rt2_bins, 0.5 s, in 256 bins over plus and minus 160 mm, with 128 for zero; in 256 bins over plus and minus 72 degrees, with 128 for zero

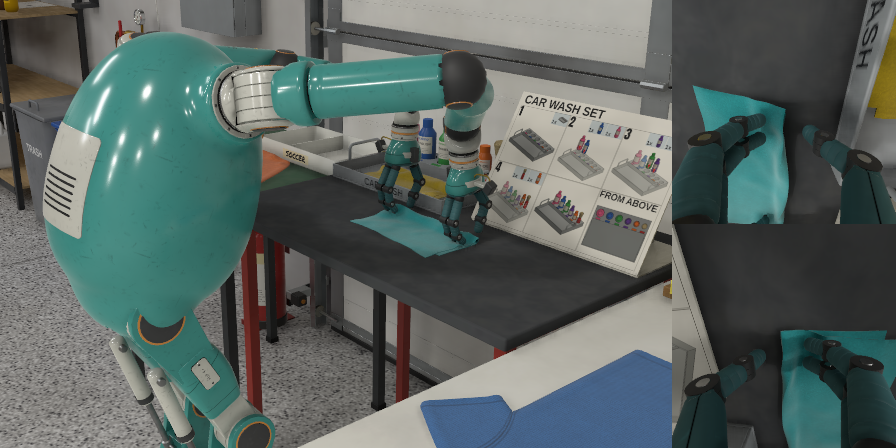R 505 -298 822, 14 0 -99, -99 0 -14, 41, tips 0 -29 145, 12 30 146, -12 28 147. L 503 -92 830, -5 -1 -100, 100 0 -5, 40, tips 0 29 146, 12 -28 147, -12 -28 147. Base. Camera -767 -1503 1468, 57 74 -34, 79 -61 -1

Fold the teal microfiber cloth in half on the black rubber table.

0 134 128 147 128 128 128 171 128 128 128 128 127 128 128 127 128 130 128 144 128 128 128 173 128 128 128 128 128 128 128 128 128 128 128 128
